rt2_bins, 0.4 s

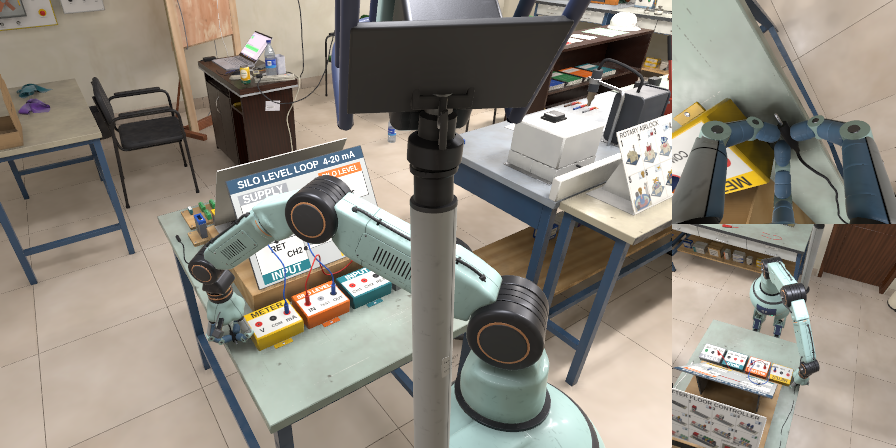R 507 328 15, -1 -10 -100, 87 49 -5, 12, tips 0 -13 131, 14 8 132, -11 5 130. Base. Camera -372 534 907, 73 -42 -54, -52 -86 -2

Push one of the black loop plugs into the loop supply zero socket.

0 97 126 150 129 130 131 254 128 128 128 128 128 128 128 128 128 128 128 128
